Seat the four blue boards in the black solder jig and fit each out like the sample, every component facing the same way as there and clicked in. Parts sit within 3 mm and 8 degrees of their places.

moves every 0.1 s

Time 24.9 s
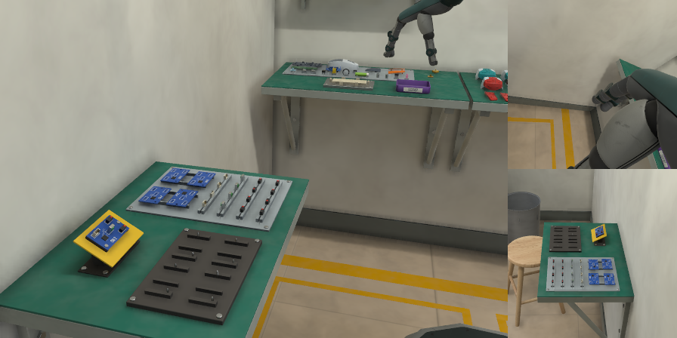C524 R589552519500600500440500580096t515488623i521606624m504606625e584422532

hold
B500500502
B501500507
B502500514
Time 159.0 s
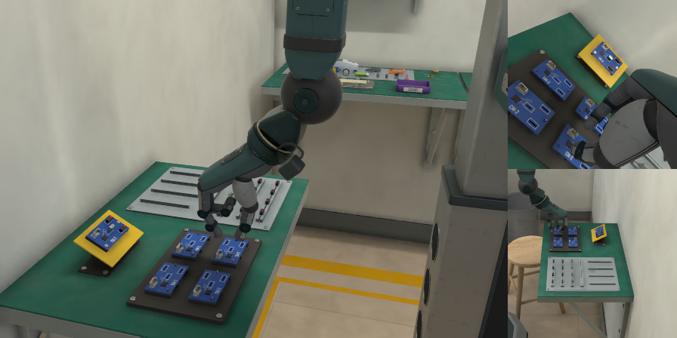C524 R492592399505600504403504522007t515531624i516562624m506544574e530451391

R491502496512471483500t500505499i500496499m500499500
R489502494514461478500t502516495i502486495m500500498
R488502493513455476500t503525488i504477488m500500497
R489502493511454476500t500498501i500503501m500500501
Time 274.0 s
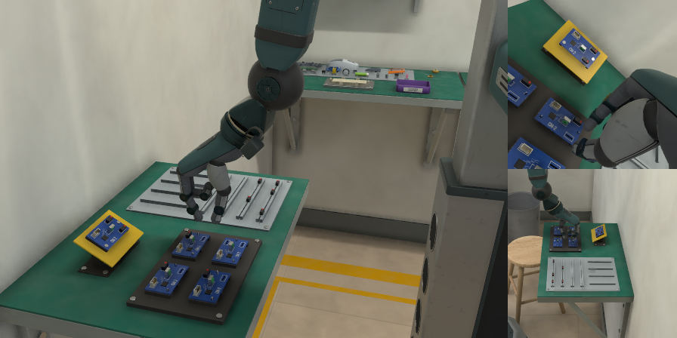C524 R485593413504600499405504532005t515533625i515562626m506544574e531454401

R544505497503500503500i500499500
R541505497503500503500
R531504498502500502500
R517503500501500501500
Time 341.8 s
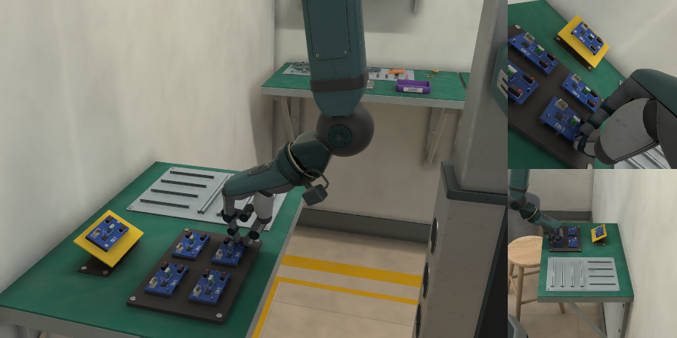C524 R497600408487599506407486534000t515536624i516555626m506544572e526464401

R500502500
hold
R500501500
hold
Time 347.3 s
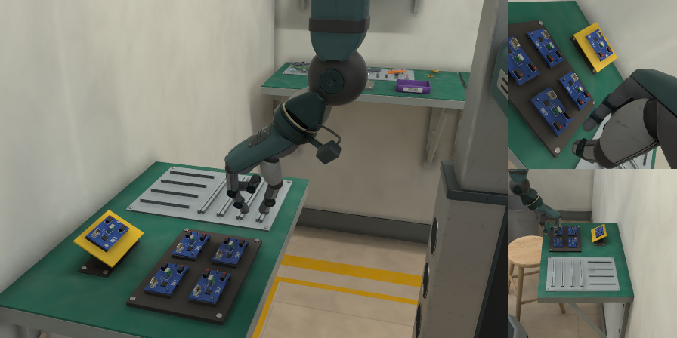C524 R502587411505598519401503511005t515533624i516561626m506544574e535447398

R501498502503496499500
hold
hold
R500500500
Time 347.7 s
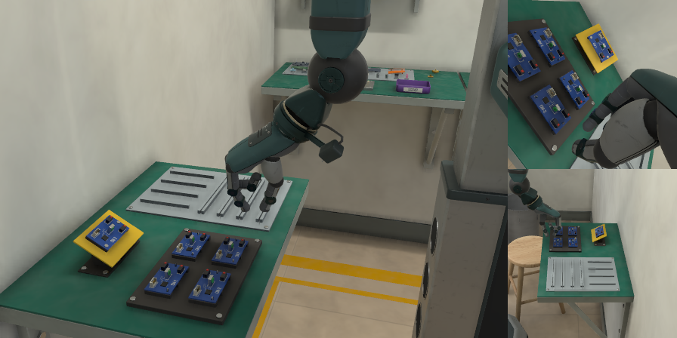C524 R502587411505598521400503509005t515533624i516561626m506544574e536446398

hold
hold
hold
hold
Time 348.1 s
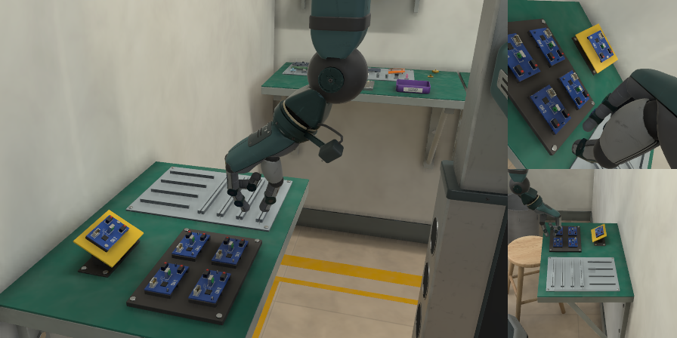C524 R502587411505598520400503509005t515533624i516561626m506544574e536446398

hold
hold
hold
hold
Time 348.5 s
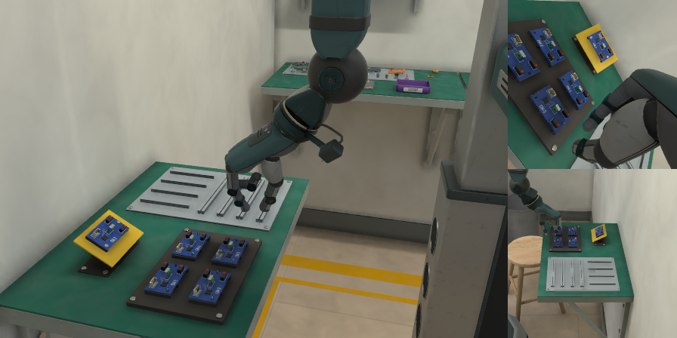C524 R502587411505598520400503509005t515533624i516561626m506544574e536446398

done
